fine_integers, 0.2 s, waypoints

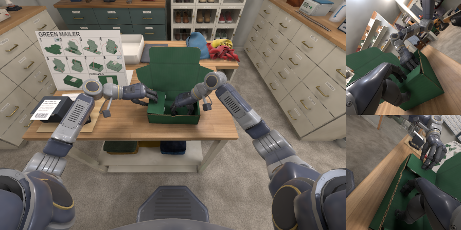R 491 -44 17, 1 0 -100, 10 100 0, 46, tips 16 15 124, 24 77 125, 6 75 124, -10 41 60, -21 41 54. L 515 105 77, 25 -49 -84, -6 86 -52, 33, tips 15 -23 124, 24 -72 125, 6 -70 125, -10 -40 65, -21 -39 59. Base. Head 0 54. Camera 102 1 542, 59 0 -81, 0 -100 0
49063,-4434,1667,1541,31306,-33,4616,1556,1503,12384,2393,7731,12453,642,7507,12439,-1017,4145,5954,-2141,4052,5403,51535,10546,7719,-1769,28051,-7691,3327,1507,-2272,12418,2373,-7152,12529,641,-7045,12495,-1003,-3984,6549,-2142,-3920,5914,0,0,0,9,9440

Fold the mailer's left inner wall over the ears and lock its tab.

49010,-4549,42,1527,31365,40,3120,1562,2146,12384,2385,7395,12474,640,7519,12438,-1011,4189,5913,-2143,4054,5308,51579,10212,6030,-1331,27633,-4209,3130,1548,-2362,12414,2384,-7025,12551,640,-7030,12499,-1003,-3975,6480,-2126,-3925,5934,2,-4,-2,-12,9427
